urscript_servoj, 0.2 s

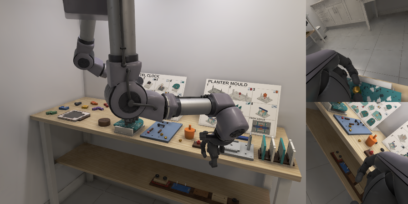R joints -5 -1 91 36 -77 -78, 358 -156 85, -1 2 -100, 30 95 2, 20, tips 15 22 108, 23 71 110, 5 43 74, -11 40 66, -27 38 59. L joints -16 27 83 63 -85 -98, 181 363 47, -23 3 -97, 2 100 3, 7, tips 15 -31 108, 22 -62 109, 5 -43 74, -11 -40 66, -27 -38 59. Torso joints 790. Base. Camera -83 -730 511, 34 89 -28, 94 -35 2
servoj([-0.0877, -0.0232, 1.5895, 0.6280, -1.3435, -1.3636]) # right
rq_move(201) # right
set_thumb([0.015, 0.022, 0.108]) # right
set_index([0.023, 0.071, 0.110]) # right
set_middle([0.005, 0.043, 0.074]) # right
set_ring([-0.011, 0.040, 0.066]) # right
set_little([-0.027, 0.038, 0.059]) # right
servoj([-0.2841, 0.4754, 1.4546, 1.0965, -1.4814, -1.7119]) # left
rq_move(238) # left
set_thumb([0.015, -0.031, 0.108]) # left
set_index([0.022, -0.062, 0.109]) # left
set_middle([0.005, -0.043, 0.074]) # left
set_ring([-0.011, -0.040, 0.066]) # left
set_little([-0.027, -0.038, 0.059]) # left
set_torso([0.790])
set_base([0.000, 0.000, 0.0000])

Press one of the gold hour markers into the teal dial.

set_middle([0.005, 0.044, 0.073]) # right
servoj([-0.2837, 0.4705, 1.4451, 1.0920, -1.4762, -1.7208]) # left
rq_move(244) # left
set_thumb([0.015, -0.032, 0.108]) # left
set_index([0.022, -0.057, 0.109]) # left
set_base([0.000, 0.000, 0.0004])
